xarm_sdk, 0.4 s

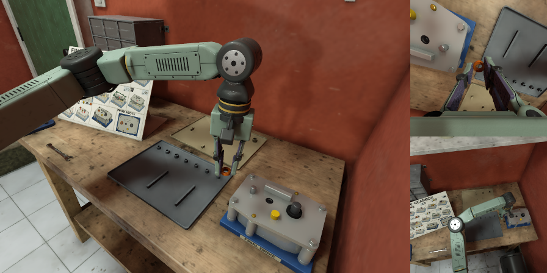R 619 -391 105, -1 0 -100, -23 97 0, 22. Base. Camera 250 -512 432, 76 37 -54, 46 -89 4
arm.set_servo_cartesian([619.1, -390.8, 105.0, 179.9, -0.6, -166.7])
arm.set_gripper_position(157)
base.move(0.0, 0.0, 0.0)

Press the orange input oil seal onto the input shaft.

arm.set_servo_cartesian([600.6, -458.5, 129.2, 180.2, -0.5, -171.8])
arm.set_gripper_position(99)
base.move(0.2, -0.1, 0.0)
